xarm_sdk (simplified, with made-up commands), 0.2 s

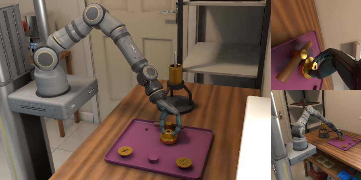R 594 -74 40, -1 -49 -87, 100 -1 0, 25, tips 13 21 105, 17 58 105, 4 59 105. Base. Camera 856 -967 636, -36 84 -42, 93 37 -5
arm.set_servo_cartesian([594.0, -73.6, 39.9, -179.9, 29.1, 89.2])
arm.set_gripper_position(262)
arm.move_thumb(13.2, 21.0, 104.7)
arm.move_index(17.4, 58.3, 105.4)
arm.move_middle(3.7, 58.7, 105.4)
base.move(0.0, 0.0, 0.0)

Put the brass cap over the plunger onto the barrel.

arm.set_servo_cartesian([596.6, -67.1, 83.2, -179.5, 28.1, 93.4])
arm.set_gripper_position(107)
arm.move_thumb(14.0, 37.5, 99.7)
arm.move_index(17.3, 48.6, 103.1)
arm.move_middle(3.3, 53.3, 103.8)
base.move(0.2, -0.1, 0.0)
